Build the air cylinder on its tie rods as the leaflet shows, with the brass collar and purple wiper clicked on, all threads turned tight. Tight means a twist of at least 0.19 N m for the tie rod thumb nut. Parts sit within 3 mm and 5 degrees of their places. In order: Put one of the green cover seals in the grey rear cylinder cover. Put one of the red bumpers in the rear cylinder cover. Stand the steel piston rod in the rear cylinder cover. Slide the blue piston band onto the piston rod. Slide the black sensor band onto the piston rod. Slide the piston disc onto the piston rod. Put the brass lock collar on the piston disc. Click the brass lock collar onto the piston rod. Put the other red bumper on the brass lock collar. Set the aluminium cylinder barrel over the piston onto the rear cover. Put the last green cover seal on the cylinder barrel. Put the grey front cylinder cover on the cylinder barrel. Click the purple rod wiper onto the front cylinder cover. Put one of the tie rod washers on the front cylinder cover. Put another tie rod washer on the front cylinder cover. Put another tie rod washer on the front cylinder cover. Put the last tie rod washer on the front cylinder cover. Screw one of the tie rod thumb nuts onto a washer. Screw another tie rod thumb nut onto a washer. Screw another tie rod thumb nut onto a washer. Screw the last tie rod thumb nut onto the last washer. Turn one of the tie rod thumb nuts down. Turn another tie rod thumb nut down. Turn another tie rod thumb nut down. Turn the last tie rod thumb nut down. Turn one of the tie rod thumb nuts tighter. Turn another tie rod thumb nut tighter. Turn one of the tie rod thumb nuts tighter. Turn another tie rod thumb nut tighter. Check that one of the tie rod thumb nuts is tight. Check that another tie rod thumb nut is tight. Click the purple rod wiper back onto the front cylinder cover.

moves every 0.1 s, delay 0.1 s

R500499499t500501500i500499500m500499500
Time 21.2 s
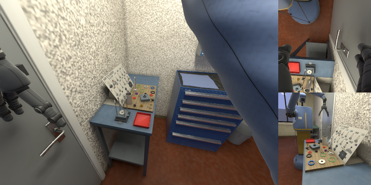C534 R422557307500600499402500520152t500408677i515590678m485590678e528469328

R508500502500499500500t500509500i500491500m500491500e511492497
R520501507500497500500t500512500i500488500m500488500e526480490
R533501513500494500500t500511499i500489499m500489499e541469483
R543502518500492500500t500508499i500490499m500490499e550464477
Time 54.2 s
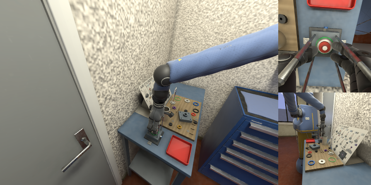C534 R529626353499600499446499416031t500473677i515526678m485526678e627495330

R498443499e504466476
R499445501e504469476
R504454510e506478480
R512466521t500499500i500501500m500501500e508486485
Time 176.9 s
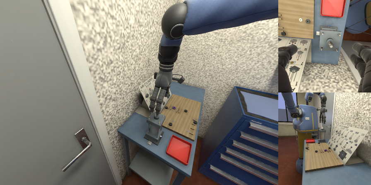C534 R534582359500600500448499414130t500423677i515576678m485575678e629470311

R531517538501498499500t500506500i500488500m500488500e506508502
R530525537501497499500t500506500i500488500m500487500e509518510
R529528535t500507500i500488500m500488500e509520512
R528530534501498500500t500508500i500488500m500488500e510523514
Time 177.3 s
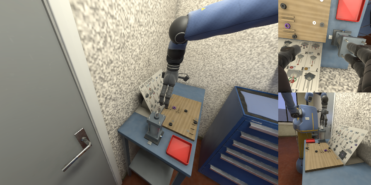C534 R549592377500600499452499412104t500432677i515559678m485558678e631473312

R527531533501498500500t500509500i500488500m500488499e512529516
R527532533501497499500t500509500i500488495m500488494e510530517
R526534532t500509500i500488490m500488489e506527516
R525534531502498499500t500509500i500487483m500487484e505525514
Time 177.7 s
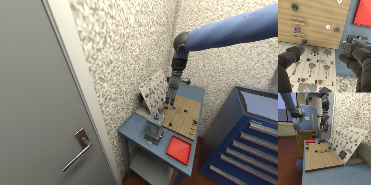C534 R560604390500600499455499411081t500441677i515545675m485544674e634482317

R525535531502497499500t500510499i500489487m500488488e503524514
R525536530t500512492i500489492m500489493e502525515
R524536530501498500500t500512487i500496498m500497498e501526516
R523537529501498500500t500512485i500495500m500496500e499527517
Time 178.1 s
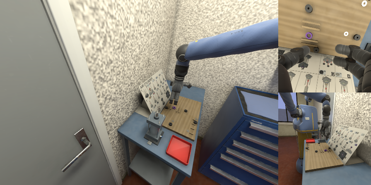C534 R573621405500600499458499409049t500458669i515530660m485529660e635494324

R521537527501497500500t500511489m500497500e502533517
R516532521t500509495i500497500e504532514
R511524513502499499500t500507499
R504513506t500496503i500498499m500498499
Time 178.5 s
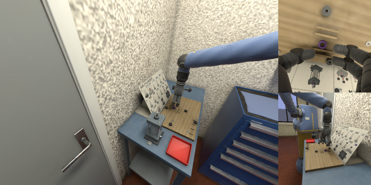C534 R580634413499600499460499408035t500469659i515527660m485526660e635503329

Rt500505498i500492497m500493497
Rt500503499i500499500m500500501
Ri500502501m500502501
hold
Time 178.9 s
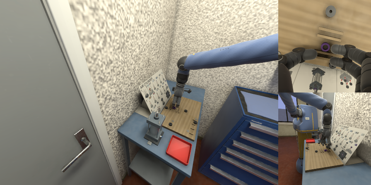C534 R581636415500600500460500408029t500473658i515524659m485524660e635505330

hold
R499499500
hold
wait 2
R498506499
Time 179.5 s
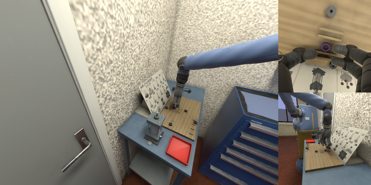C534 R581637415500600500460500408031t500473659i515526660m485526660e635505330

R497514498
R498520498
R498519499e504522506
R499515499e507524505
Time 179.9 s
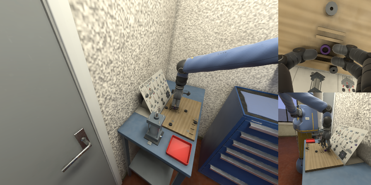C534 R580643414501600500460500408031t500473659i515526660m485526660e635509332

R499509499e506521504
R499503499e503511502
R499500499500500500500
Rt500504500i500496501m500497501
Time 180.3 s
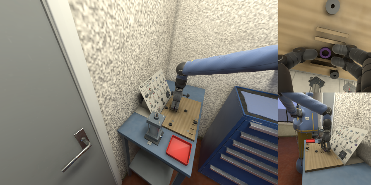C534 R580647415500600500460500408030t500473659i515525660m485526659e637515333

Rt500512500i500489501m500489501
Ri500489501m500489501
Rt500500499i500499499m500499500
Rt500501498i500498498m500499499
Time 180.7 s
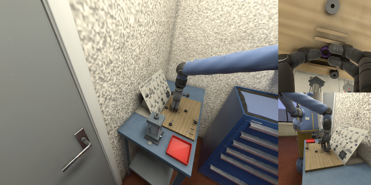C534 R580647415500600500461500408015t500481659i515518661m485518660e637515333

Rt500505495i500496496m500497497
Rt500508496i500493497m500494498
hold
hold
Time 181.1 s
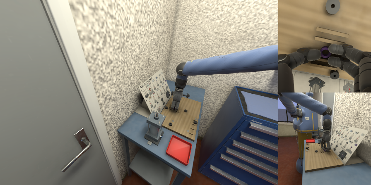C534 R580647415500600500461500408014t500481658i515517659m485518659e637515333

hold
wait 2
R499494499
R498487498
R491475490
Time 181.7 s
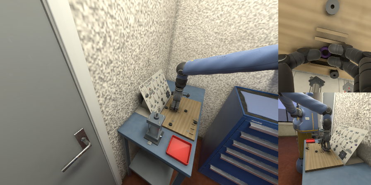C534 R580646414500600500460500408014t500481658i515517660m485518660e637515332

R484466481500501500500
R477462473500502500500
R473463468499503500500e501480490
R470464465499503500500e500479490
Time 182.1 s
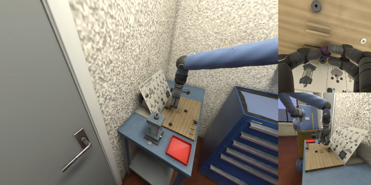C534 R573632406500600501459501409014t500481658i515517660m485518660e639508328

R470465465499503500500e499480491
R470466464499503500500e499481491
R470466464e497482492
R469466464499502500500e496482492
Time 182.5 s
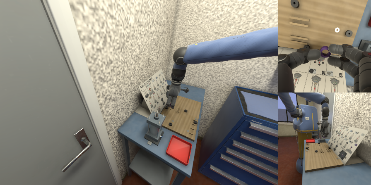C534 R560616390500600501455501411014t500481658i515517660m485518660e639496323

R469466464499503500500e493479492
R469467463499503500500e487466488
R469468463498503500500e485465488
R468468462498503500500e488473490
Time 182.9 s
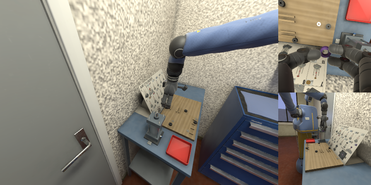C534 R547603375501600501451501413014t500481658i515517660m485518660e634483318

R468470462499503501500e491481491
R468472462499502501500
R469476463499502500500
R473487469498502500500
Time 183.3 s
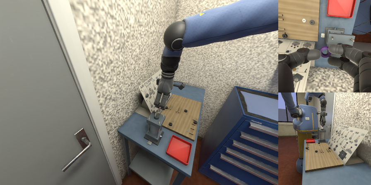C534 R536592361500600501448501415014t500481658i515517660m485518660e631476315

R480497478
R489502488499501501500
hold
hold
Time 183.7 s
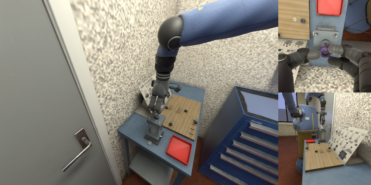C534 R530591353500600501446500416014t500481658i515517660m485518660e628474316

R498498499499500500500
Rm500494497
hold
R499500500
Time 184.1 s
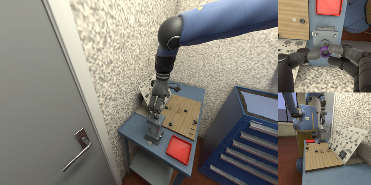C534 R529591353500600500446500416014t500481658i515517660m485518660e628474316

R498504500
R497509500e499504504
R498513500
R498514500
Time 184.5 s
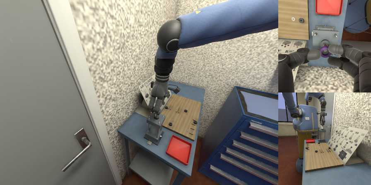C534 R529593354500600499446500416014t500481658i515517660m485518660e627475317

R499515500
R499516499
R499515499501500500500
R499513499
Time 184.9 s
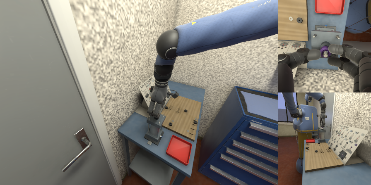C534 R529601354500600500446500416014t500481658i515517660m485518660e627480321

R499508499
hold
hold
hold
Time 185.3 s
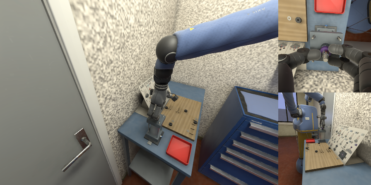C534 R529603354500600500446500416014t500481658i515517660m485518660e627481322

R499501499t500509496i500493497m500492496
R499504499t500514492i500488494m500488493
R499505499t500516491i500487494m500486493
R499507499
R499510499m500486493e500505504
R499511499t500516490i500487493
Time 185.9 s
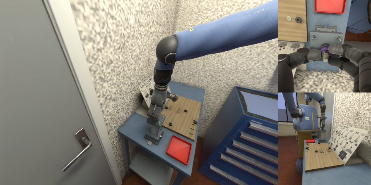C534 R529604354500600500446500416014t500481658i515517659m485518659e627482323

Rm500487494
hold
R499504500
R499498499t500513494i500490496m500490496
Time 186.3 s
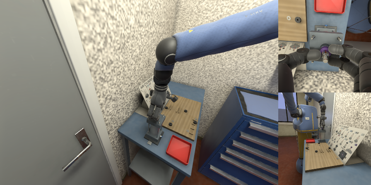C534 R529605354500600500446500416014t500481657i515517658m485518658e626482323

R499498499t500504498i500496499m500496499
Rt500499500i500500499m500500499
Rt500497499i500502499m500502499
Rt500496500i500504500m500504500
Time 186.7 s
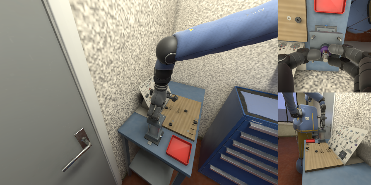C534 R529604354500600500446500416015t500480658i515518658m485518658e626481322

R499498499t500495500i500505500m500505500
Rt500495501i500505501m500505501
Ri500504501m500504501
Ri500503501
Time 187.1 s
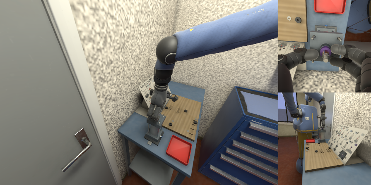C534 R529604354500600500446500416026t500475658i515523659m485523659e627481322

Rt500499500m500502501
hold
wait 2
R499487499
R499473499
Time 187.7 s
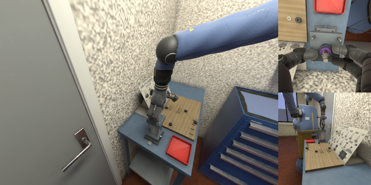C534 R529604354500600500446500416029t500474658i515525660m485525660e627481322

R501461501500502500500e504481482
R506461504500505500500t500502500i500498500m500497500e505482480
R518480514500512500500t500503499m500498499e513496486
R531505523500518500500t500502500m500498500
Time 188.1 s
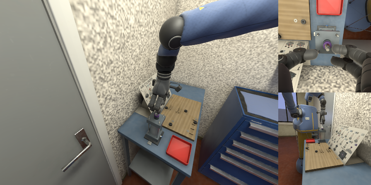C534 R532589356500600501442500419027t500474658i515524660m485524660e628474315

R538521527499521500500t500503499i500498499m500498499
R537526526500522500500t500500501i500499501m500499501
R533529523501522499500t500502500i500498500m500498500
R531531521501522499500t500499501i500501501m500500501e516524505
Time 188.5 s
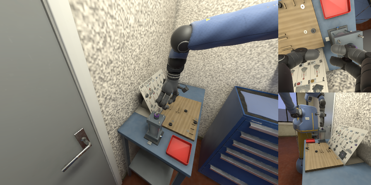C534 R547598366499600499420499440023t500477658i515522660m485522660e637482314

R529533521501522499500i500501500e515525505
R527536520501522499500i500501500e515528506
R525541518501522500500e514532508
R522543516501522500500e513532509
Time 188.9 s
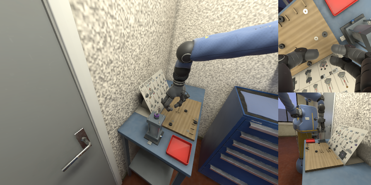C534 R560613375500600499405500469024t500476658i515523660m485522660e644492316

R517545512501522500500e511533510
R512544509501521500500
R507538505501518499500
R503529502501513499500
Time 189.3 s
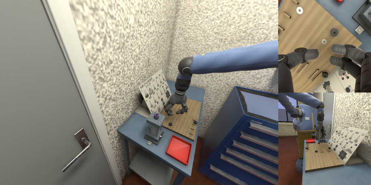C534 R567634381500600499400500503024t500476658i515523660m485522660e648508321

R499516499501507500500
hold
hold
R499498500
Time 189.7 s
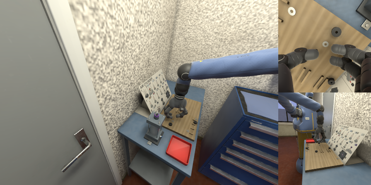C534 R567639381500600500400500509024t500476658i515523660m485522660e649511322

R499500500
R498507499
R498514499e499508504
R498518499
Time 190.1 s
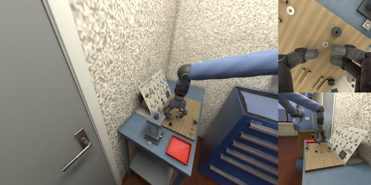C534 R567641381500600500400500509024t500476658i515523660m485522660e649512323

R499518499
R499515499
R499509499
R499503499
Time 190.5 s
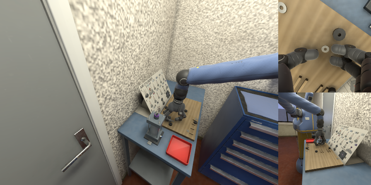C534 R567648381500600500400500509024t500476658i515523660m485522660e648516325

hold
Rt500504500i500496500m500496500
Rt500505500i500495500m500495500
Rt500505500m500495500
Rt500503500i500495500m500495500
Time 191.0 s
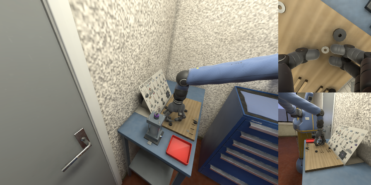C534 R567648381500600500400500509017t500480658i515519660m485519660e648517325

Rt500503500i500495500m500495500
Rt500503500i500495500m500495500
Rt500503500i500495500m500495500
Rt500499500i500500501m500495500
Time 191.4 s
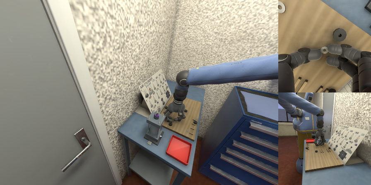C534 R567648381500600500400500509009t500483659i515515660m485513660e648517325

Ri500500499m500495500
Rt500501499i500498499m500500499
Rt500504499i500497499m500500499
Rt500504499m500500499
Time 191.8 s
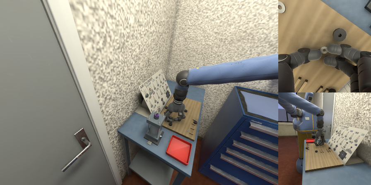C534 R567648381500600500400500509007t500482658i515514660m485509660e648517325

Ri500496499
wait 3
R499495499
R498488499
R496474499
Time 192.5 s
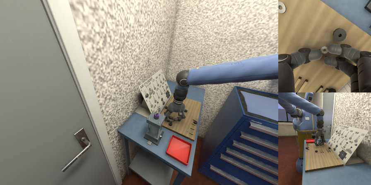C534 R567648381500600500400500509006t500483659i515515661m485509659e648517325

R493461497e498477492
R486453494e494472493
R478452492e490473496
R472454491e486475499
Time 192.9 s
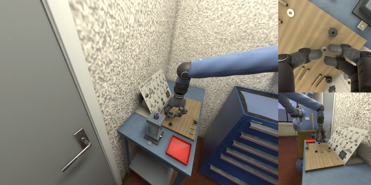C534 R563631379500600500400500509006t500483659i515515661m485509659e646505321

R469457489500499499500i500494497m500499500e483476501
R466460488e480474502
R464461487e473462498
R462463486e471462498
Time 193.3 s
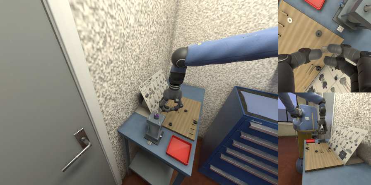C534 R550614375500600501400500508006t500483659i515515661m485508659e637491321

R460464486e473471500
R460468486e476480503
R461473486e477484504
R466482488e480491506
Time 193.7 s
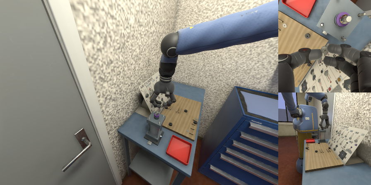C534 R536601370501600501400501508006t500483659i515515661m485508659e628482321

R474491491e486497506
R486497495e494501504
Re500502502
hold
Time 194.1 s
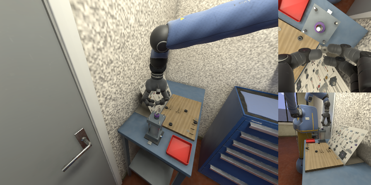C534 R526596366501600501400501508006t500483659i515515661m485508659e621478323

hold
R500510497
R501520496
R501521497
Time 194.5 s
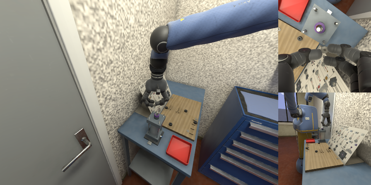C534 R526599366500600500400500508006t500483659i515515661m485508659e622481325

R500514499
R499508499
R498505499
Re501502501
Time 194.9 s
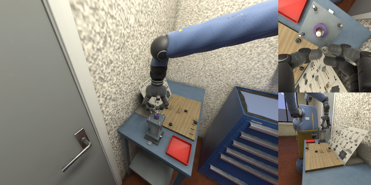C534 R527605365500600500400500508006t500483659i515515661m485508659e622484327

hold
hold
hold
R499506499t500508496i500491495m500496498
